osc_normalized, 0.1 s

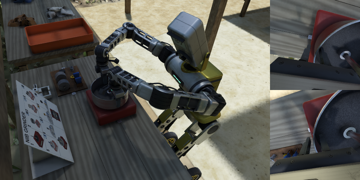R 439 -287 134, -1 0 -100, -5 100 0, 30. L 429 -74 134, -1 0 -100, 5 -100 0, 30. Base. Camera 679 714 990, -30 -67 -68, -92 38 3

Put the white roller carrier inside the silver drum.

[-0.002, -0.003, 0.117, 0.000, 0.000, 0.000, 0.45, 0.001, 0.000, 0.120, 0.000, 0.000, 0.000, 0.45, 0.000, 0.000, 0.000]
